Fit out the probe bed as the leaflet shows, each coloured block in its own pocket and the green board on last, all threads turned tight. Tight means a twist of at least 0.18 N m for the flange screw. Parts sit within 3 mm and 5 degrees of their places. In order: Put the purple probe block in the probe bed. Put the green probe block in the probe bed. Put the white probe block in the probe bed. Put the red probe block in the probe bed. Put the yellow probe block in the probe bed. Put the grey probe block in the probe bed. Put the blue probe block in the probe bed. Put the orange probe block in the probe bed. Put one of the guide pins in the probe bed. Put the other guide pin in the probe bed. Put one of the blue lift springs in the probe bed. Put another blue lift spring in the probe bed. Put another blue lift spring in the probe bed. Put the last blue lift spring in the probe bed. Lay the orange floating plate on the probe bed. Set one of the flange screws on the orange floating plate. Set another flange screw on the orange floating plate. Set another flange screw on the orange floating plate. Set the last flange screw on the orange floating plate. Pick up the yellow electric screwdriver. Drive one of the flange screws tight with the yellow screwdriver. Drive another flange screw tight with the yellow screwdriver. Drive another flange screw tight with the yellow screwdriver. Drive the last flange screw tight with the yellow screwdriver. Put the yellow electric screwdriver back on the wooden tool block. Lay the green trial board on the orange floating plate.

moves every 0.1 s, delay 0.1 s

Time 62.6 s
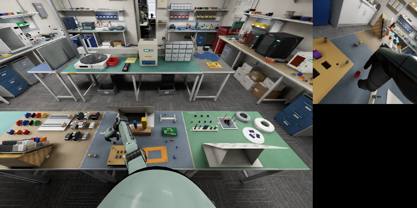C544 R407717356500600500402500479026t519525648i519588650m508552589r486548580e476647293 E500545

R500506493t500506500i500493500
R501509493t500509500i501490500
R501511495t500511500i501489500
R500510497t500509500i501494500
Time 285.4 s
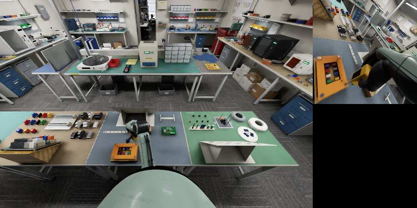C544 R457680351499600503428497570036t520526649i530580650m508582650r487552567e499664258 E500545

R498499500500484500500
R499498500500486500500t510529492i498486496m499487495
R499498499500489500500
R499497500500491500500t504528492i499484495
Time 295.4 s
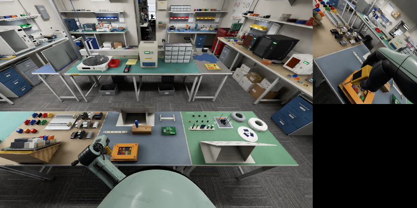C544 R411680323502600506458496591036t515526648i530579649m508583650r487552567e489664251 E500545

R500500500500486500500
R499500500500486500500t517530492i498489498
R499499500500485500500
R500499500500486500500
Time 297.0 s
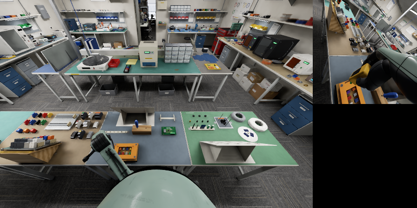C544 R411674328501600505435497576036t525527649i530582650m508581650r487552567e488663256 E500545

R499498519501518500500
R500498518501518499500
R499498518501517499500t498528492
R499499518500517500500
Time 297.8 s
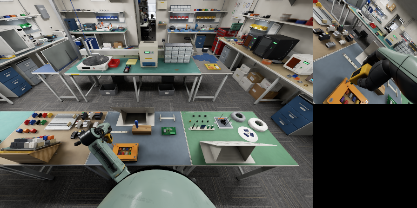C544 R411675346505600504487497599036t521527649i531582650m508582650r487552567e475658265 E500545

R500504513500512500500
R501505508501508499500t499527492
R500503503
hold
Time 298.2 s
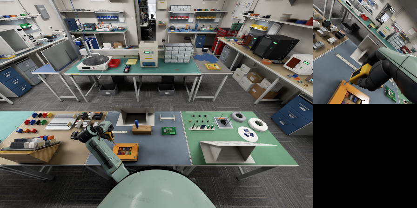C544 R411677349506600504497496600036t520527649i531581650m508582650r487552567e472657267 E500545

hold
hold
hold
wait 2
R501500501
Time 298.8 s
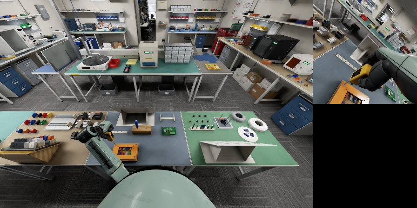C544 R410677349506600504497496600036t520527649i531581650m508582650r487552567e473657267 E500545

R502501501
R502501501
R501501501
R501501500
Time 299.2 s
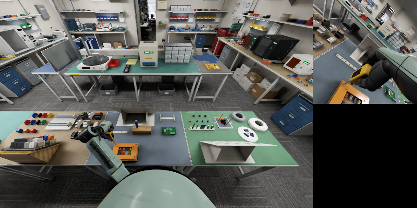C544 R411678349506600504497496600036t520527649i531581650m508582650r487552567e473657267 E500545

R501501499
R500501500
Ri498487497m500486495
R500500500
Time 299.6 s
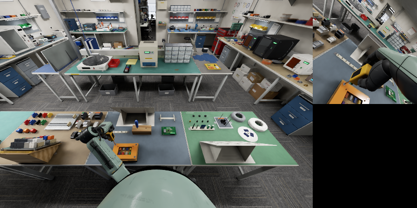C544 R411679350506600504497496600036t520527649i530581650m508582650r487552567e473657267 E500545

hold
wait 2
R500501500
R500504500
R501506500
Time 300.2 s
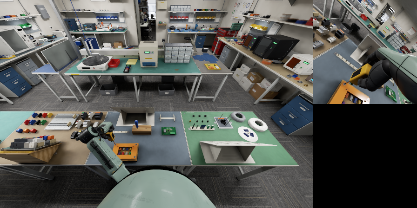C544 R411679350506600504497496600036t520527648i530581650m508582650r487552567e473657267 E500545

R501507499
R501508499
hold
hold
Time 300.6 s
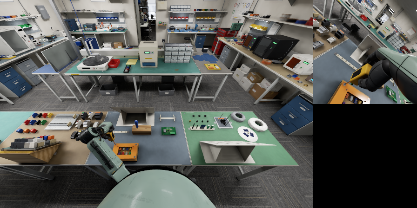C544 R411679350506600505497496600036t519527648i530581650m508583650r487552567e473657267 E500545

hold
hold
R501506500
hold
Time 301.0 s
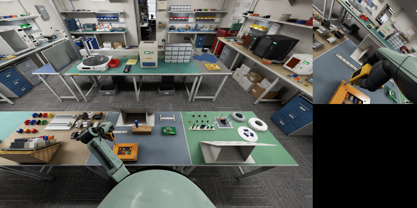C544 R411679350506600505497496600036t518527648i530581650m508583650r487552567e473657267 E500545

hold
hold
hold
hold
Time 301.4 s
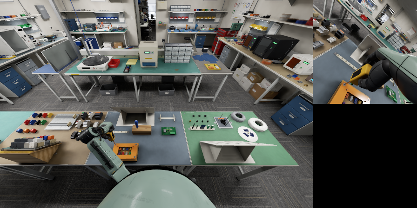C544 R411679350506600504497496600036t519527648i530581650m508583650r487552567e473657267 E500545

R500506499
hold
R501506499
hold
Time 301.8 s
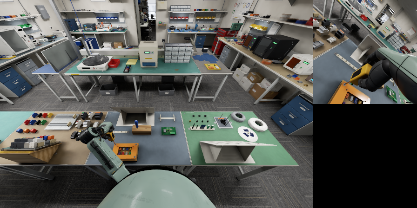C544 R411680350506600504497496600036t518527648i530581650m508583650r487552567e473657267 E500545

Rt503527493i499487496m499485494
R501506500
hold
hold
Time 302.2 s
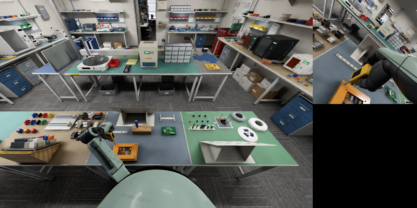C544 R411680350506600504497496600036t519527648i530581650m508582650r487552567e473657267 E500545

R500506500
hold
R501506499
hold
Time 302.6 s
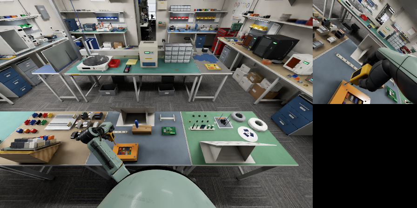C544 R411680350506600504497496600036t519527648i530581650m508582650r487552567e473657267 E500545

R501506500
hold
hold
hold
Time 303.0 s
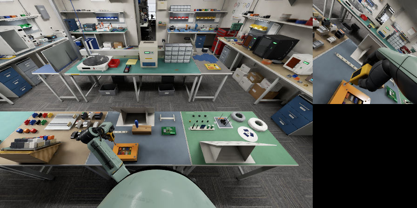C544 R411680350506600504497496600036t519527648i530581650m508582650r487552567e473657267 E500545

hold
R501506499
hold
R501506500
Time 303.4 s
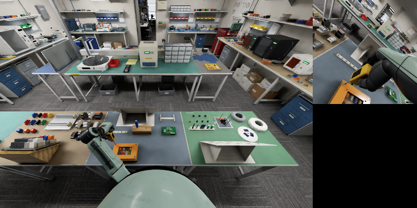C544 R411680350506600504497496600036t519527648i530581650m508582650r487552567e474657267 E500545

hold
hold
R501506500t506528493
R501506500t510528493i499490498
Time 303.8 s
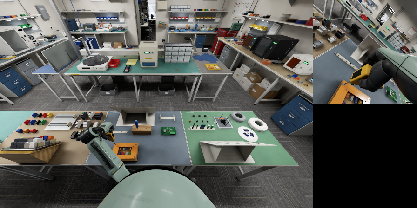C544 R411680350506600504496496600036t513526648i531579649m509583650r487552567e474657266 E500545

hold
R502507500t514529493i499492498m498483494
Rt517529493
Rt519529493i498494498
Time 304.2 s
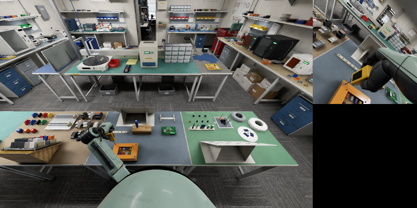C544 R411680350506600505494495600035t509526648i531577649m509584650r487552567e474658266 E500545

Rt520530493
hold
Rt522530493
hold
R502507500499503500500t523530492
hold
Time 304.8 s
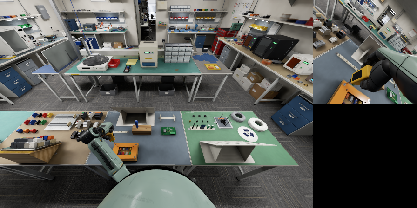C544 R411680350505600505494496600036t511526648i530577649m509584650r487552567e474658266 E500545

hold
R501505500499495499500
R500503500499487499500
R500501500500484500500
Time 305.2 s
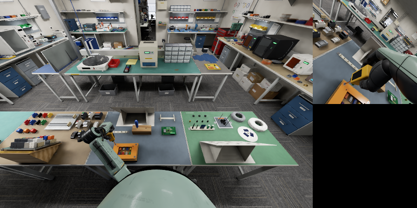C544 R411680350505600505478496597036t517526648i530580649m508583650r487552567e476658266 E500545

R499500501500484500500t518530492i498490498
R498500500500484500500
R498500500500484501500t513529492i498487497
R499500500500486501500
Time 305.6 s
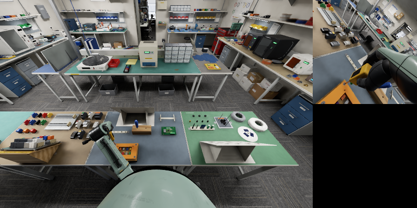C544 R410680350504600506455497589036t526527649i530582650m508581649r487552567e480659265 E500545

R500499500500489500500t506528493i499485496m499487495
R500499500500491500500
R500498500501492501500t500528493
R500497500501493501500t498527493m500490496
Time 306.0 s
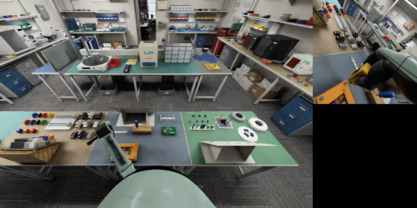C544 R410680349503600506441497581035t531527649i530582651m507579649r487552567e482660266 E500545

R500495500500494500500t496527493
R500490500500496500500
R501487500t496528493
R507487501500502501500
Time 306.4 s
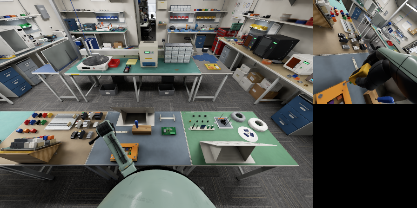C544 R410676349503600506436497577035t528526649i530582650m507579649r487552567e481659267 E500545

R517489502500505501500t496528492m500489495
R532492503500508500500
R544495504500511500500
R550497505500512500500t497528492i499486496
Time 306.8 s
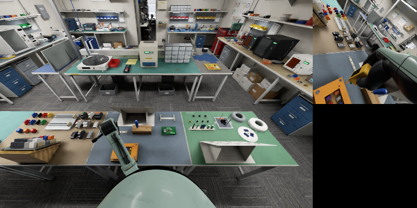C544 R426673351503600506448496585036t524527649i530582650m507581649r487552567e486661265 E500545

R551499507501512499500
R550499511501512499500
R548499516500512499500
R546499523500512499500t498527492
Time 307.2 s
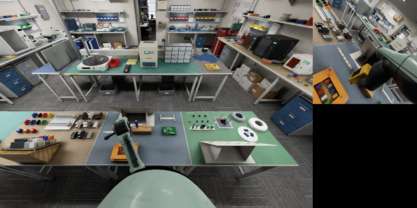C544 R448673358504600506464495593036t522527649i530582650m507582650r487552567e493662262 E500545

R543500529500512499500
R538500534500512499500
R534499538501512498500
R530498542501512498500
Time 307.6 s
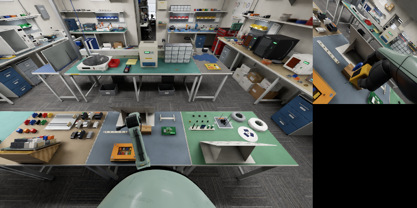C544 R465673373506600505482496598036t520526649i530581650m507582650r487552567e494661269 E500545

R527498542501512499500
R524499538501511499500
R520500532501509499500
R513501522502506499500
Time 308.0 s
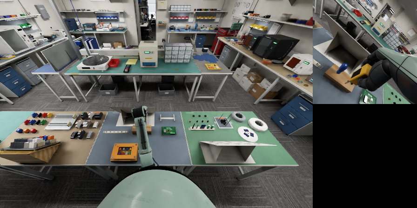C544 R474673388507600504496496600036t520526649i530581650m507582650r487552567e494656281 E500545

R507503513501504500500
R503502506
R500501501
hold
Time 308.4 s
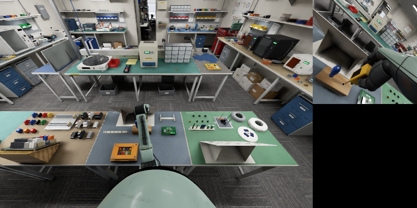C544 R476675391507600505499495600036t520526649i530581650m507582650r487552567e494656283 E500545

Rt499528493m500486495
R500498500
hold
hold
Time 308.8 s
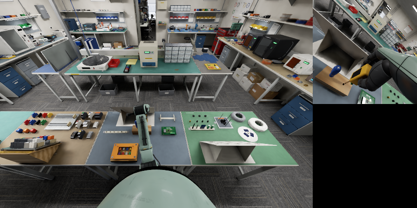C544 R476675391507600505499495600036t519526649i530580650m508582650r487552567e494656283 E500545

R499502500501500499500i499489497
R497505500
R498507499500500499500
R500507499
